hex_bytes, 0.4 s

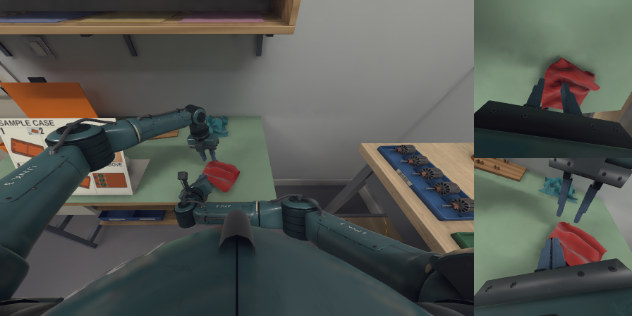R -141 529 370, 0 44 90, 85 -47 24, 2. L -121 509 457, 11 99 -6, 97 -12 -20, 32. Base. Head 0 48. Camera 578, 0 74 67, 100 0 0

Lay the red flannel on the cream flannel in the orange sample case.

800800800800800800FFF92784079F8FF91A8EFAB4800800800800800
